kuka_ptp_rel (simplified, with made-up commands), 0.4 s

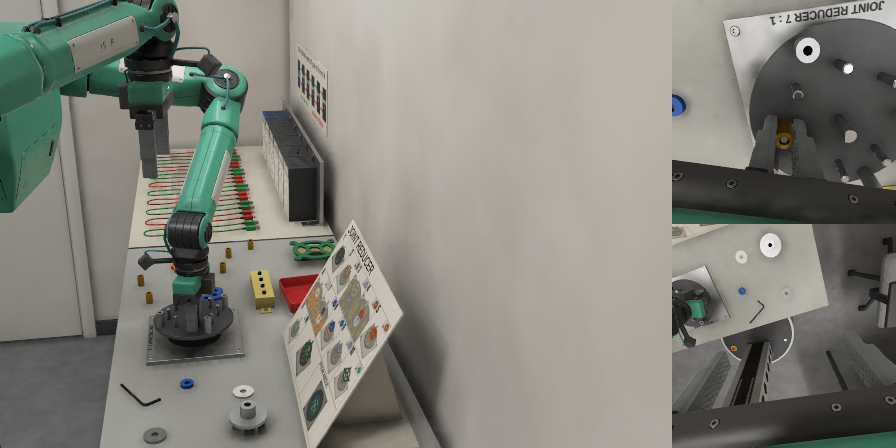R joints 125 65 -100 128 115 -98 63, 410 -289 509, 0 0 -100, 0 -100 0, 110. L joints 81 10 -127 104 -111 56 -87, 409 3 63, -1 0 -100, 17 98 0, 14. Torso joints 816. Base. Camera 609 -1414 843, 6 93 -37, 100 -6 1

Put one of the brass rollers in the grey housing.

R: PTP_REL {A1 -0.01, A2 0.02, A3 -0.01, A4 -0.04, A5 -0.01, A6 -0.01, A7 -0.05}
L: PTP_REL {A1 -0.12, A2 -0.15, A3 -0.08, A4 -0.16, A5 -0.13, A6 0.08, A7 0.12}
L: GRIP(24.3)
